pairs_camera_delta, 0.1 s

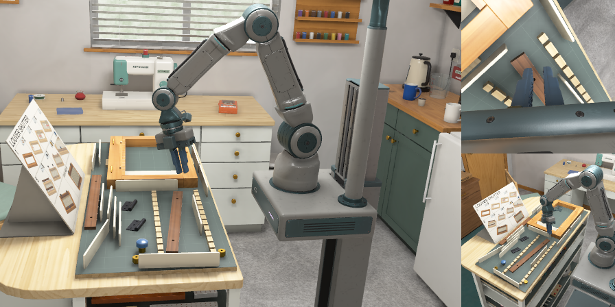R -148 48 1664, 21 95 22, 90 -10 -42, 13. Base. Camera 708, 6 -94 -33

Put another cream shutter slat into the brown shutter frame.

position x=+18 y=+16 z=-40 rotation rx=+3.1 ry=-18.4 rz=+2.4 | base forward=+0 left=+0 turn_left=+0.0
